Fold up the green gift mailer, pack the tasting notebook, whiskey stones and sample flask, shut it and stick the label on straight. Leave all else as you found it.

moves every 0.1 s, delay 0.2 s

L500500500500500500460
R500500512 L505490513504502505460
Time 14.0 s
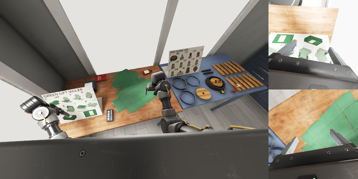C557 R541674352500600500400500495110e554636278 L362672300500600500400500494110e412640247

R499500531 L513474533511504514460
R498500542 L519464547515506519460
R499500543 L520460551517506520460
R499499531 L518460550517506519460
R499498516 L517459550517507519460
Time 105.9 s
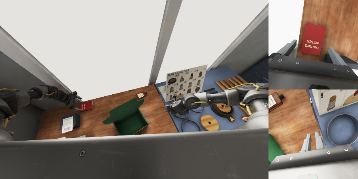C557 R572687326498593538598495519016e631587300 L378698335532595509526500404110e365586287

L508524502500501500492
L506517501
L504510501
L501504500
L500501500
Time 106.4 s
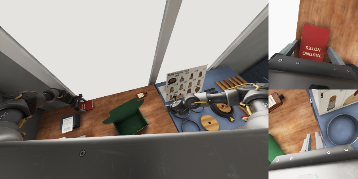C557 R572687326498593538598495519016e631587300 L382709336532594508525499403102e374595290

hold
L500500500500499501484
L500500500
hold
hold
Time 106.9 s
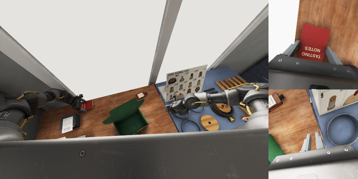C557 R572687326498593538598495519016e631587300 L382710337531595508526500403090e375596290

L500497500500501500494
L500493500
L500483500
L500470500
L500470500
L500484499
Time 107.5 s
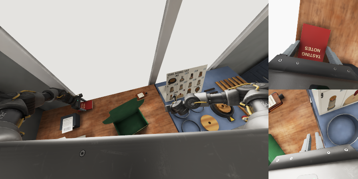C557 R572687326498593538598495519016e631587300 L382707337531595508525500403090e372593289

hold
hold
hold
hold
R520499500 L506480500
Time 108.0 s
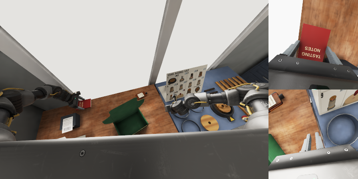C557 R572687326498593538598495519016e631587300 L382699337531595508525500403090e367586288

R539499501 L513461500
R545500501 L516452500
R541500501 L517452500
R527500501 L516453501500500499500
R511500501 L514455501
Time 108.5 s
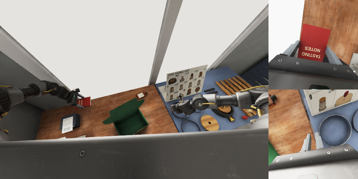C557 R587687327498593538598495519016e641581290 L387683337531595508525500403090e359574284

L513455502
L514456501
L516454501
L516454500
L516456501
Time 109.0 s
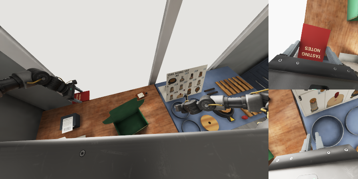C557 R592687327498593538598495519016e643580288 L396658337532594509525500403090e354562280

L513462500e499481501
L508475501
L504489501
L502497500
hold
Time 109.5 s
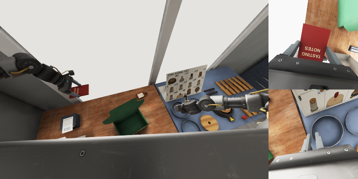C557 R592687327498593538598495519016e643580289 L402640338532595508525500403090e353555280

hold
B500500501
B500500508
B500500521
R499499500 L498499499 B500500537
B500500551
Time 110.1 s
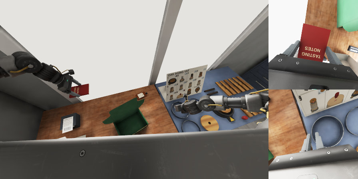C557 R592687327498593538598495519016e642580290 L402639338532595508525500403090e352555279

L497500499 B500500560
R498499500 L498500499500499500500 B500500567
B500500570
B500500569
B500500566
